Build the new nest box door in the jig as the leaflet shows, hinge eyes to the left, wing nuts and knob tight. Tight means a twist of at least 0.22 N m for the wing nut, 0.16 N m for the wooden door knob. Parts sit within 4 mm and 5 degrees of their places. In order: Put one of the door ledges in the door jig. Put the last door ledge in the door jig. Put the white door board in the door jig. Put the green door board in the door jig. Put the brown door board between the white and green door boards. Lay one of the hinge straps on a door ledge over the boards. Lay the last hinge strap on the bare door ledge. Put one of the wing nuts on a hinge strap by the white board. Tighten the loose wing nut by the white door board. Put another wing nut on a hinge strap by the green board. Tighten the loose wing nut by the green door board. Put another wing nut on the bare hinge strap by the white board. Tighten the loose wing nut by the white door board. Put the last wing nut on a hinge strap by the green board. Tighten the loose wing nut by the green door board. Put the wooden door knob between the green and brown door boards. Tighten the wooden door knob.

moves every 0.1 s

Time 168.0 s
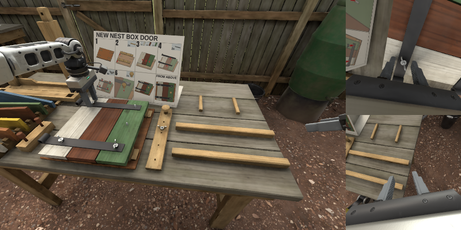C542 R592571318480579559595500531044e626549221 L414596375499600499493499400046e404531305 E512542

L500500499
L501495499
L500486500
L508481497500495500500
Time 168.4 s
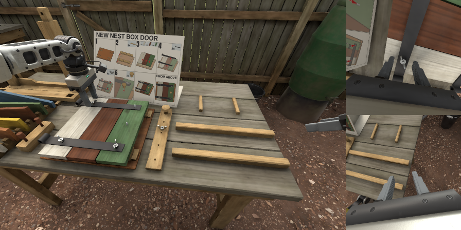C542 R592571318480579559595500531044e626549221 L414593375499600498492498400046e403530305 E512542

L523482490500487500500
L537487484499479500500e497488498
L545494481499474500500e499489498
L550499480500472500500
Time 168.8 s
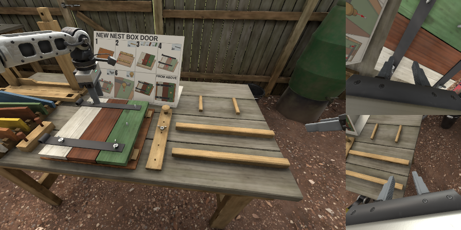C542 R592571318480578559595500531044e626549221 L428588369500600498520498402046e402525303 E512542

L551500479500471500500
L551499479499471500500
L551499479499471500500
L551500480500471500500
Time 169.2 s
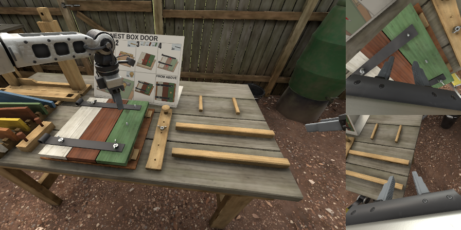C542 R592571318480579559595500531044e626549221 L450588360500600497559498419046e405523306 E512542

L551500480500471499500
L550500479500471499500e520493510
L550501479499471500500
L547506481499472500500
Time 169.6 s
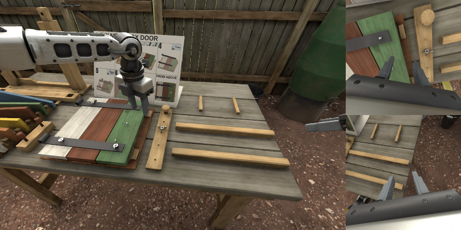C542 R592571318480579559595500531044e626549221 L472588351501600498587498451046e414521310 E512542

L542513483500474500500
L533516486500479500500
L523513490500485500500
L513508495500491499500
